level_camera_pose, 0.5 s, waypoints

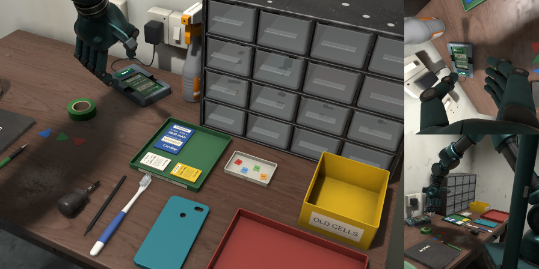R -170 473 796, 13 94 32, -69 32 -65, 55, tips 0 -37 144, 35 35 147, 12 36 146, -12 36 146, -35 36 146. Camera 598, 1 65 76, 100 -2 0
R458618449513594532431532435055t500500500i500500500m500500500r500500500l500500500

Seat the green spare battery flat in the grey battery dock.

done
